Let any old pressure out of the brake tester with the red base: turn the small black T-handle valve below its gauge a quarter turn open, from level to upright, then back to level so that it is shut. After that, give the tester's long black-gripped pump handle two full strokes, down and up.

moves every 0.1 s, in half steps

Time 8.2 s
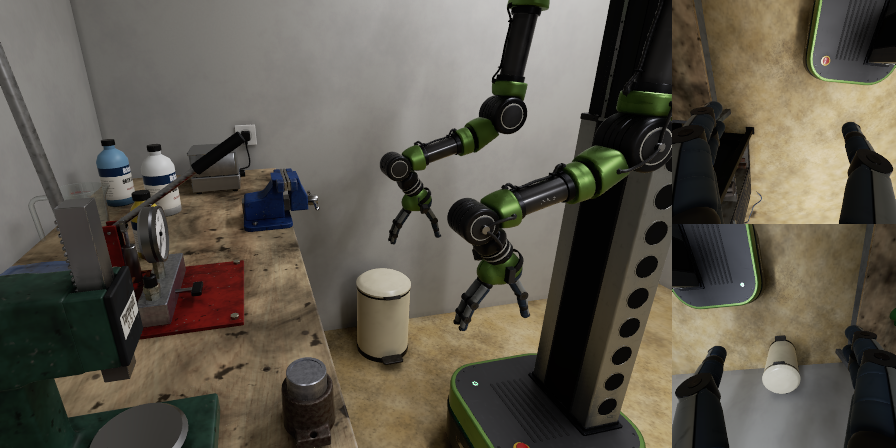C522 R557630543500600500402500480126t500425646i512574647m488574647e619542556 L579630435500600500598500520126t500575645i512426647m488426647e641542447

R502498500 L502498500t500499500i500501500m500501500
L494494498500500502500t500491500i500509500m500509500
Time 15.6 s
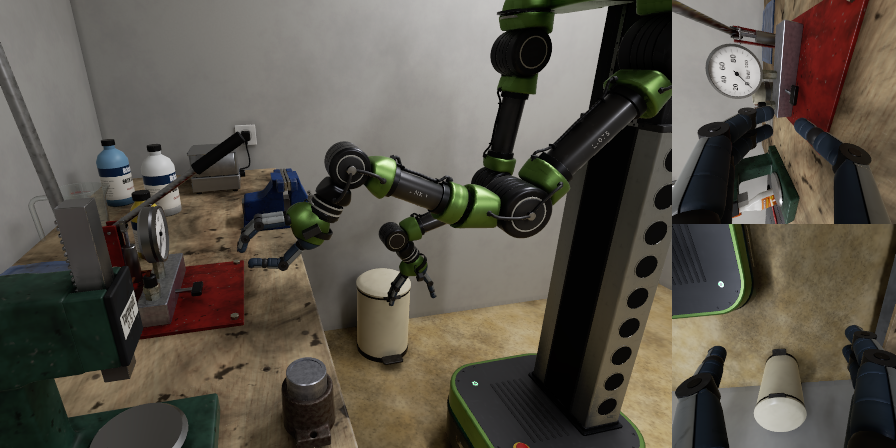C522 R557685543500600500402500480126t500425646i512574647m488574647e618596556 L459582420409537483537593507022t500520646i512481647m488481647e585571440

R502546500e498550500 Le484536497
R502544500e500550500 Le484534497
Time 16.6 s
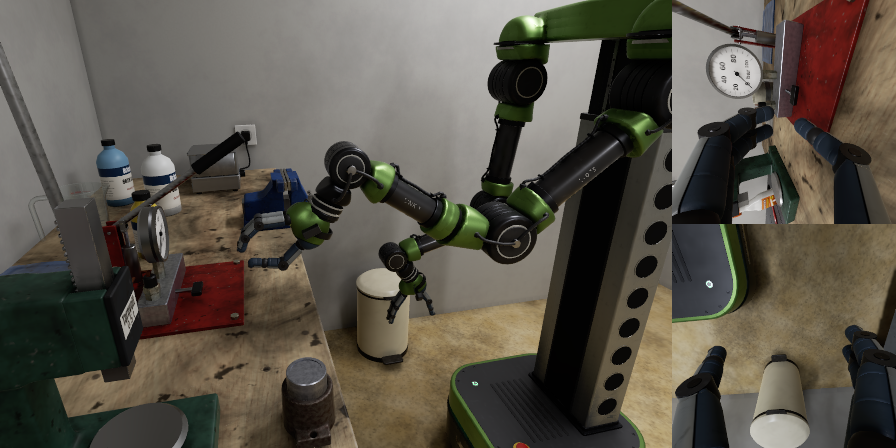C522 R557702543500600500402500480126t500425646i512574647m488574647e619614556 L459582420409537483537593507022t500520646i512481647m488481647e580583439

R500516500e496516500
R500512500e496512500
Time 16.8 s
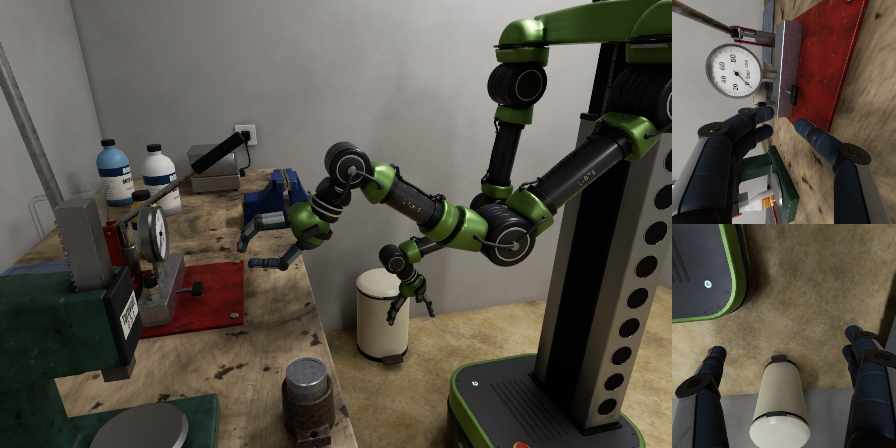C522 R557703543500600500402500480126t500425646i512574647m488574647e619616556 L459582420409537483537593507022t500520646i512481647m488481647e579584439

R500508500e496508500
hold
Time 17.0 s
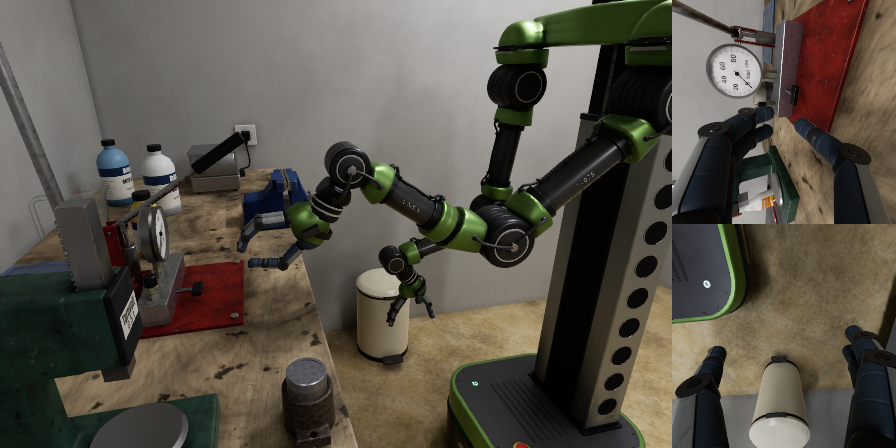C522 R557704543500600500402500480126t500425646i512574647m488574647e619616556 L459582420409537483537593507022t500520646i512481647m488481647e579585439

hold
hold
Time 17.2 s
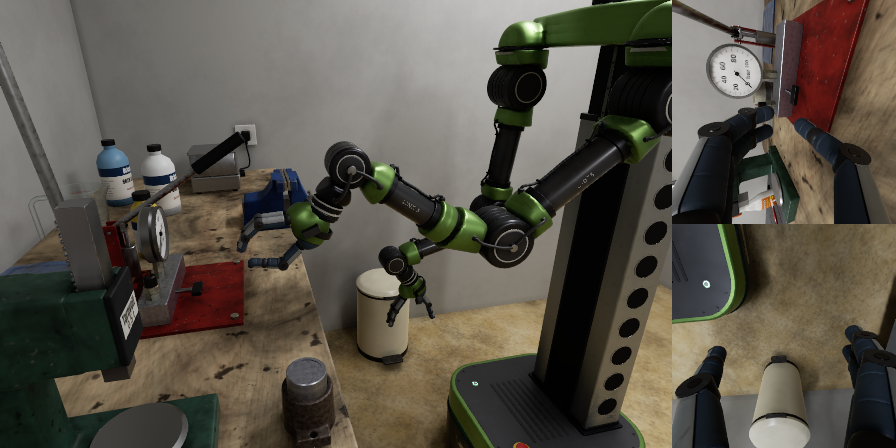C522 R557704543500600500402500480126t500425646i512574647m488574647e619617556 L459582420409537483537593507022t500520646i512481647m488481647e579585439

L488510499500502498500
L472522497500502494500
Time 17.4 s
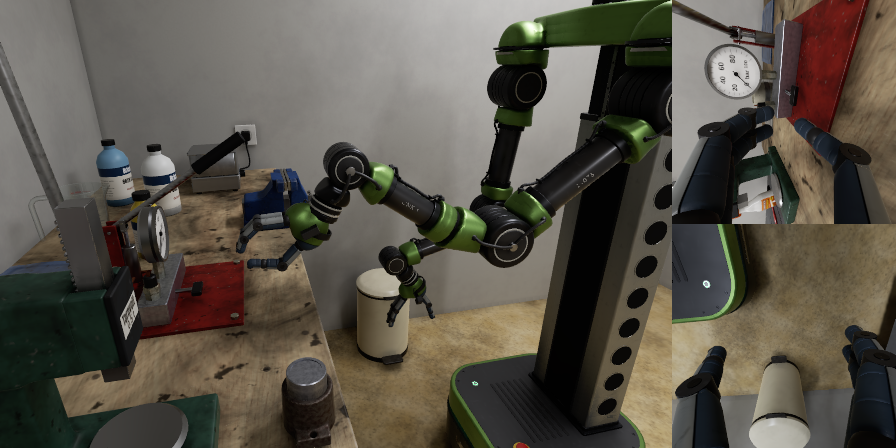C522 R557704543500600500402500480126t500425646i512574647m488574647e619617556 L458583420409538483537593507022t500520646i512481647m488481647e579585439

L450536493501502490500
L433544491501502488500
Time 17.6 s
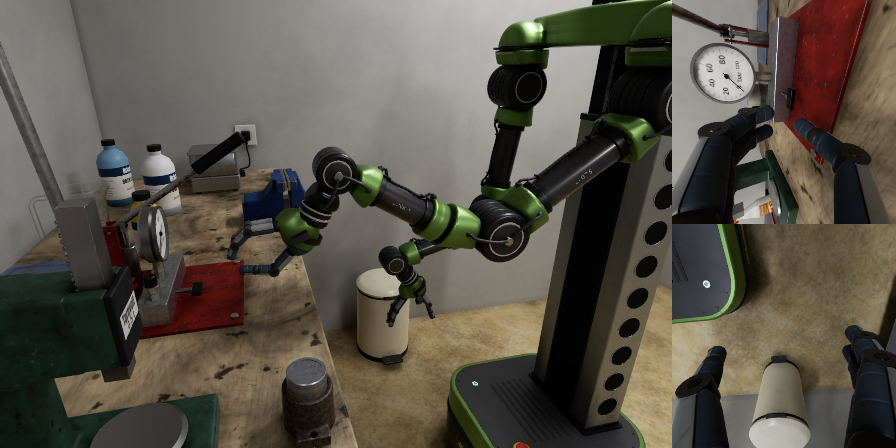C522 R557704543500600500402500480126t500425646i512574647m488574647e619617556 L453586419410541484540591507022t500520646i512481647m488481647e576581439

L425546490501502486500
L425544488501502488500
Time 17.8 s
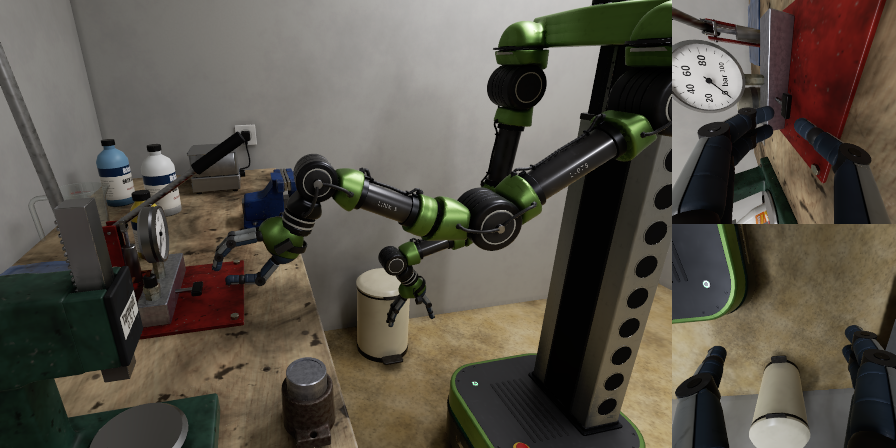C522 R557704543500600500402500480126t500425646i512574647m488574647e619617556 L446591418412545484544589507022t500520646i512481647m488481647e571575438

L437532489502502492500
L449522491502502494500
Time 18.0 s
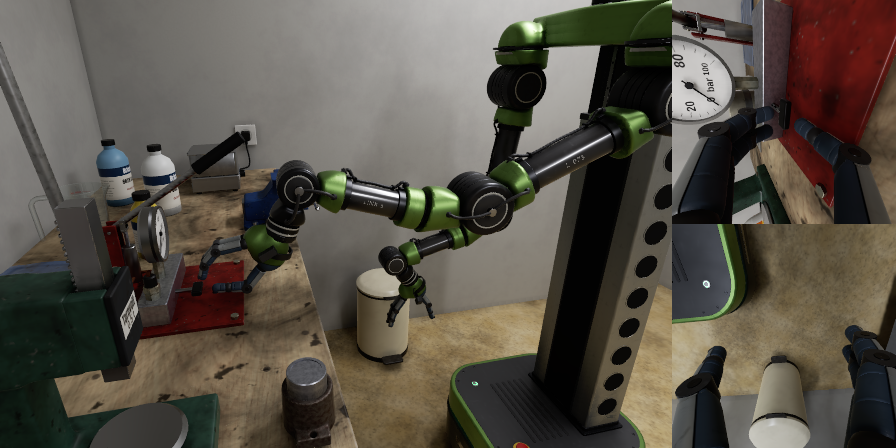C522 R557704543500600500402500480126t500425646i512574647m488574647e619617556 L440594417413547485546588508022t500520646i512481647m488481647e566566437

L464512494
L476504495
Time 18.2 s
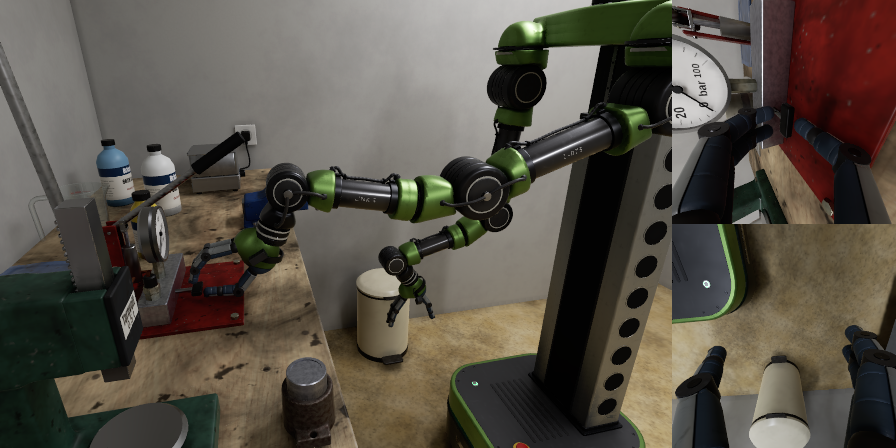C522 R557704543500600500402500480126t500425646i512574647m488574647e619617556 L436595416413548486547588508022t500520646i512481647m488481647e563558436

L486502497
L492500498
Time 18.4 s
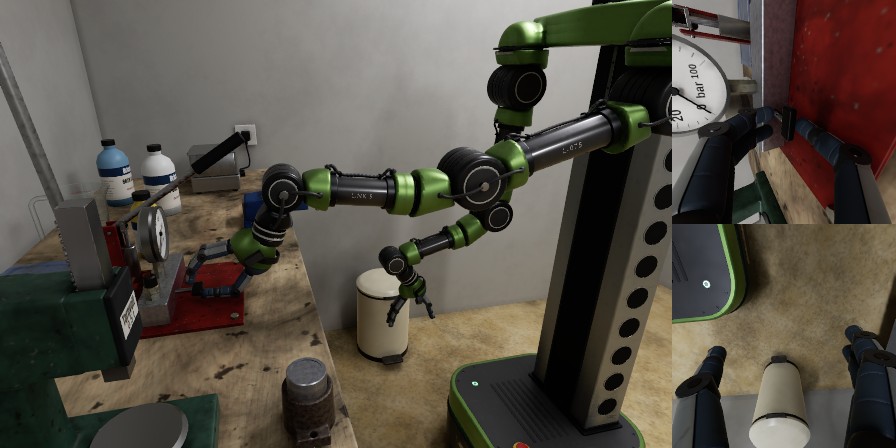C522 R557704543500600500402500480126t500425646i512574647m488574647e619617556 L435595416414548486548588508023t500522646i512481647m488481647e561554436

hold
hold
